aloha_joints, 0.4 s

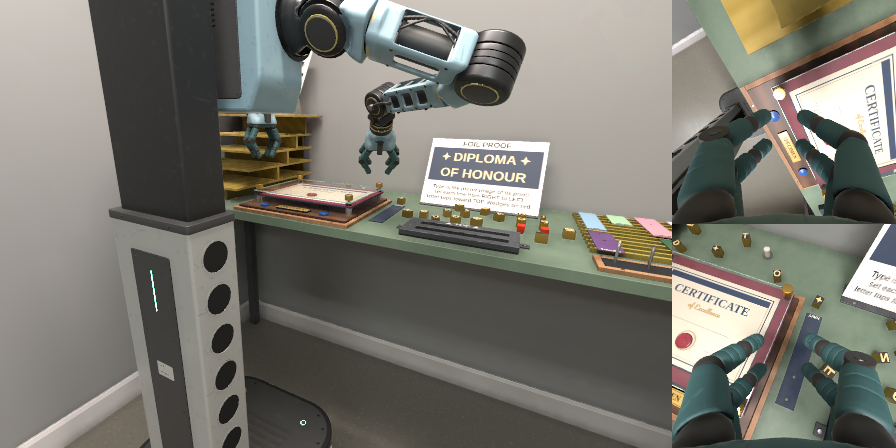R joints 36 72 -60 135 -143 57 -43, 448 -189 947, 57 23 -79, 37 -93 0, 39, tips 18 -28 131, 19 27 131, -19 27 131, -19 -28 131. L joints 71 55 -80 131 -102 92 50, 350 159 971, 0 0 -100, 91 -41 0, 26, tips 18 21 131, 19 -21 131, -19 -21 131, -19 21 131. Torso joints 750. Base. Camera -515 -559 1074, 85 45 -29, 47 -88 2
[1.236, 0.965, -1.396, 2.288, -1.779, 1.614, 0.876, 0.23, 0.018, 0.021, 0.131, 0.019, -0.021, 0.131, -0.019, -0.021, 0.131, -0.019, 0.021, 0.131, 0.632, 1.248, -1.040, 2.353, -2.490, 0.995, -0.749, 0.35, 0.018, -0.028, 0.131, 0.019, 0.027, 0.131, -0.019, 0.027, 0.131, -0.019, -0.028, 0.131, 0.750, 0.000, 0.000, 0.000]

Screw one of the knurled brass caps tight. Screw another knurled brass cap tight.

[1.115, 0.992, -1.431, 2.249, -1.900, 1.480, 1.158, 0.30, 0.018, 0.024, 0.131, 0.019, -0.024, 0.131, -0.019, -0.025, 0.131, -0.019, 0.024, 0.131, 0.760, 1.143, -1.104, 2.314, -2.312, 1.251, -1.142, 0.15, 0.019, -0.020, 0.130, 0.019, 0.016, 0.128, -0.019, 0.016, 0.129, -0.019, -0.016, 0.128, 0.750, 0.000, 0.000, 0.000]
